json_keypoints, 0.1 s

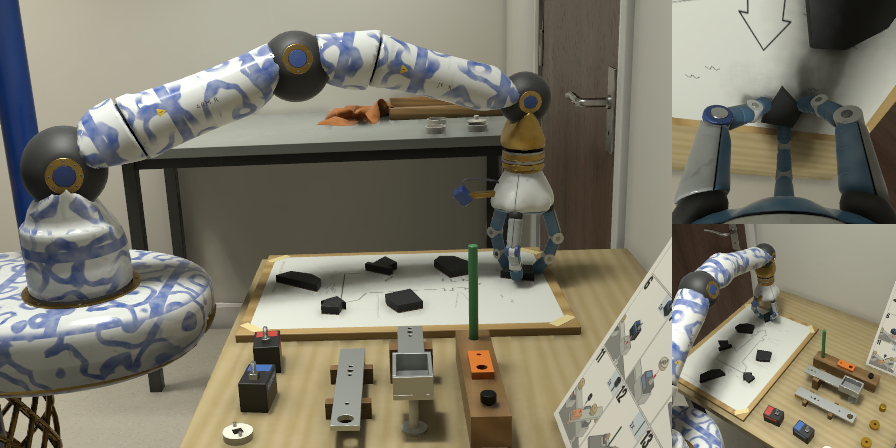R 680 136 16, -1 1 -100, 36 93 1, 35, tips 0 -25 147, 23 13 147, -22 13 147. Base. Camera 495 -1090 454, -7 96 -28, 100 6 -5
{"arm": {"points": [681.7, 134.8, 136.5, 670.5, 110.8, 16.3, 690.2, 162.0, 16.7], "thumb": [0.0, -25.0, 146.6], "index": [22.5, 13.2, 146.6], "middle": [-21.7, 12.7, 146.8]}, "base": [0.0, 0.0, 0.000]}

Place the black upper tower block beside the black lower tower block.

{"arm": {"points": [681.7, 134.8, 136.4, 673.4, 118.3, 16.3, 687.3, 154.4, 16.6], "thumb": [0.0, -16.1, 142.9], "index": [11.6, 7.1, 142.2], "middle": [-10.9, 6.9, 141.9]}, "base": [0.0, 0.1, 0.000]}
